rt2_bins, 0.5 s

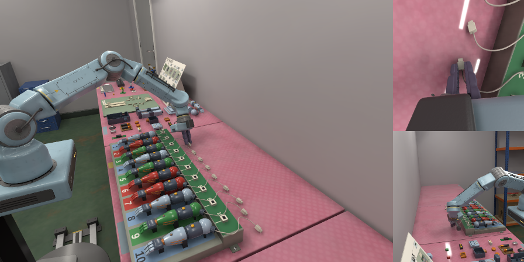R 666 49 -6, 0 -52 -85, -87 -42 25, 11. Base. Camera 360 -822 492, 33 84 -44, 92 -38 -3

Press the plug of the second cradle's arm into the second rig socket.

0 125 133 151 161 159 161 255 128 128 128
